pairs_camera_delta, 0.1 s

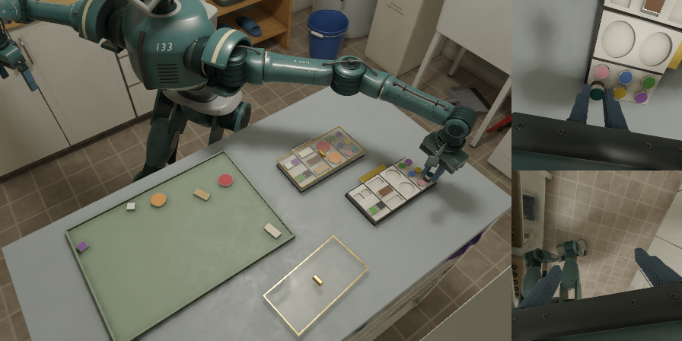R -710 -270 1199, 0 61 79, -88 -37 28, 110. L 497 9 1137, 1 61 80, -56 -66 50, 21. Base. Camera 958, 0 -61 -79

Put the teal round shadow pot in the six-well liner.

R: position x=+0 y=+0 z=+0 | L: position x=+0 y=+6 z=+7 rotation rx=+0.0 ry=+0.3 rz=+0.4 grip=-9 | base forward=+0 left=+0 turn_left=+0.0
